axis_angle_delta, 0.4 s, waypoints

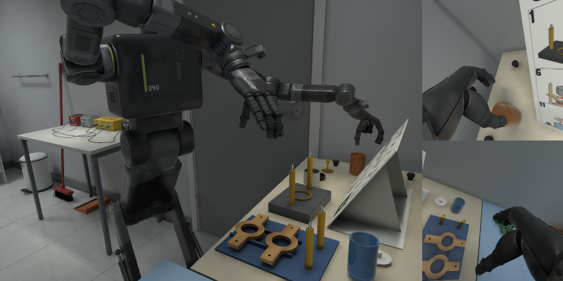R 434 55 345, 0 0 -100, 100 0 0, 96, tips 15 -12 123, 21 106 124, 4 106 125, -13 107 122, -28 104 102. L 325 759 149, 0 0 -100, -47 -88 0, 75, tips 15 -2 124, 24 -91 126, 6 -92 125, -10 -40 66, -21 -40 59. Base. Camera 924 -411 503, -80 54 -27, 57 82 -5

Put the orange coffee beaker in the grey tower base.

right position: -0.2 0.0 0.1
left position: -3.5 -0.2 -2.2; rotation: -0.99 0.13 0.09 0.5; gripper: 7.5; thumb: 0.0 0.0 0.0; index: 0.0 0.0 0.0; middle: 0.0 0.0 0.0; ring: 0.0 0.0 0.0; little: 0.0 0.0 0.0
base: 0.0 0.0 0.0
